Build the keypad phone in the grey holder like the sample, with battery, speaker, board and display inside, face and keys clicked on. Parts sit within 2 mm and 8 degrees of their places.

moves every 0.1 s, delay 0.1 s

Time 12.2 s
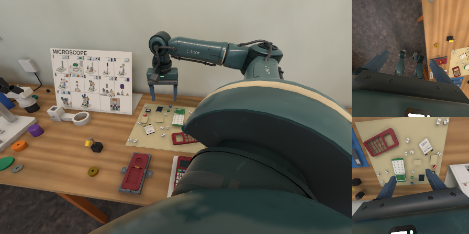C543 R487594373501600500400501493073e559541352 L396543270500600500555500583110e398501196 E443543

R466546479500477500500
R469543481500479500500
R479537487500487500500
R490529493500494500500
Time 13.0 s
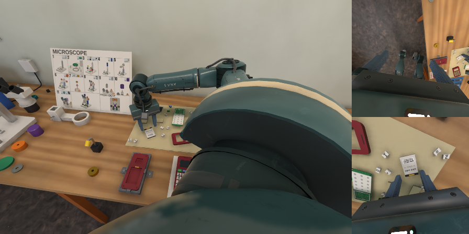C543 R470621363501600500410501456049e543553355 L396543270500600500555500583110e398501196 E443543

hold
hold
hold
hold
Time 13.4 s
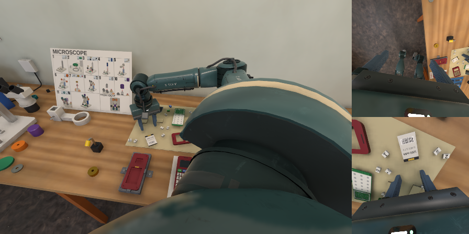C543 R471621363501600500410501456049e544553355 L396543270500600500555500583110e398501196 E443543

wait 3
R502495492
R505491482
R508491472500501500500
R510495467
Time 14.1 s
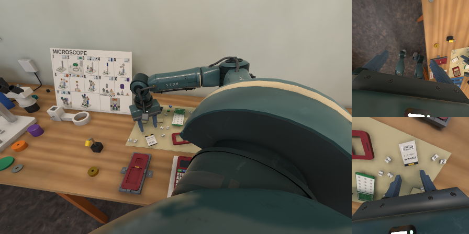C543 R472619358500600500410500456049e545552355 L396543270500600500555500583110e398501196 E443543

R508503472
R505510482
R502509491
R500504497
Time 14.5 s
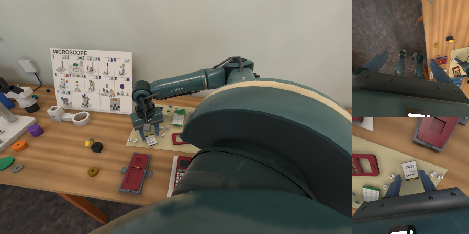C543 R475621347501600500410500457049e548552354 L396543270500600500555500583110e398501196 E443543

R500501500
hold
hold
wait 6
R499505500
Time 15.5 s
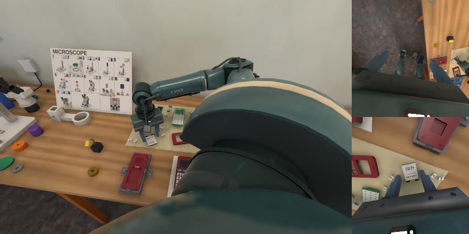C543 R475621347501600500410500457049e548552354 L396543270500600500555500583110e398501196 E443543

R499509500
R500510500
R500507500
R500504500
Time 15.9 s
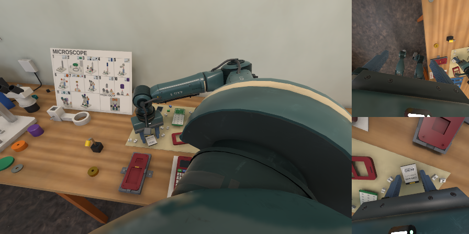C543 R475624347501600500410500457049e548553354 L396543270500600500555500583110e398501196 E443543

R500502500500500500483
hold
hold
hold
